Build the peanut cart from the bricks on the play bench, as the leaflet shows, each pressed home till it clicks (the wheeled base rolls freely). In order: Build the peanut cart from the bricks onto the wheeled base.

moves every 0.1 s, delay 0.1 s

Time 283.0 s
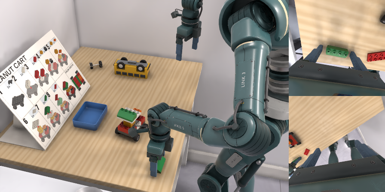C536 R544656537499600500562501578110e583547572 L513706434500600500532500595088e559622382

L500500500500500500463
hold
hold
hold
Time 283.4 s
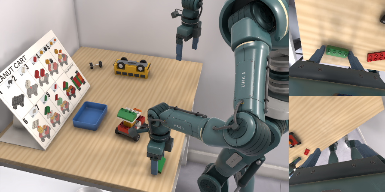C536 R544656537499600500562501578110e583547572 L513706434500600500532500595068e559622382

hold
hold
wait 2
L500487500
L500473501500499500500
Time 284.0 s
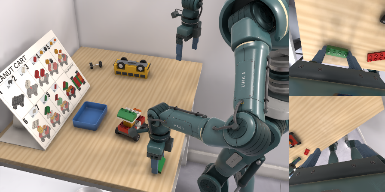C536 R544656537499600500562501578110e583547572 L513706434500600500532500595063e559622382

L498462506499494500500
L496456511499488499500
L494456515500484498500
L493460517500482498500
